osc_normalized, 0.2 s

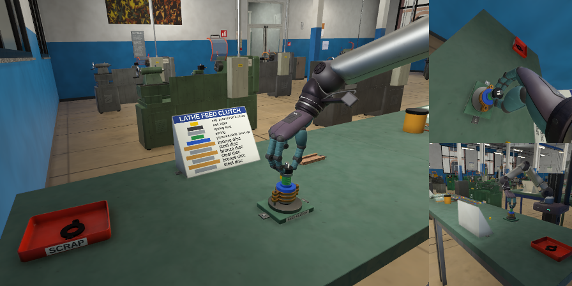R 494 -87 122, 0 0 -100, 23 97 0, 23, tips 15 28 124, 24 66 125, 7 66 125, -10 41 57, -22 41 52. Base. Camera 73 385 395, 80 -50 -32, -54 -84 -3

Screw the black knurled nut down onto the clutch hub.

[0.000, 0.000, 0.000, 0.001, 0.001, -0.315, 0.82, 0.000, 0.000, 0.000, -0.001, 0.007, 0.000, 0.001, 0.006, 0.000, 0.000, 0.008, -0.005, -0.002, 0.007, -0.006, 0.000, 0.000, 0.000]
